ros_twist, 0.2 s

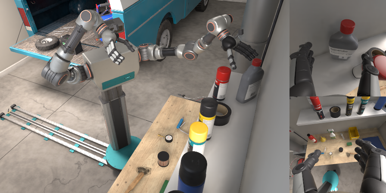R 476 -68 1645, 65 37 -66, 50 -87 0, 92, tips 0 -56 145, 23 54 147, 0 54 147, -23 54 147. L 791 423 1590, 84 9 -54, 10 -99 -1, 126, tips 0 76 145, 23 -74 147, 0 -74 147, -23 -74 147. Base. Camera 1394 -456 2193, -68 35 -64, 50 86 -6

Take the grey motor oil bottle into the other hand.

right_twist: {linear: {x: 0.000, y: 0.000, z: 0.000}, angular: {x: 0.00, y: 0.00, z: 0.00}}
right_gripper: {position: 0.092}
right_thumb: {thumb_x: 0.000, thumb_y: 0.000, thumb_z: 0.000}
right_index: {index_x: 0.000, index_y: 0.000, index_z: 0.000}
right_middle: {middle_x: 0.000, middle_y: 0.000, middle_z: 0.000}
right_ring: {ring_x: 0.000, ring_y: 0.000, ring_z: 0.000}
left_twist: {linear: {x: 0.098, y: -0.023, z: -0.156}, angular: {x: -0.04, y: 0.01, z: 0.01}}
left_gripper: {position: 0.126}
left_thumb: {thumb_x: 0.000, thumb_y: 0.000, thumb_z: 0.000}
left_index: {index_x: 0.000, index_y: 0.000, index_z: 0.000}
left_middle: {middle_x: 0.000, middle_y: 0.000, middle_z: 0.000}
left_ring: {ring_x: 0.000, ring_y: 0.000, ring_z: 0.000}
cmd_vel: {linear: {x: 0.000, y: 0.000}, angular: {z: 0.00}}
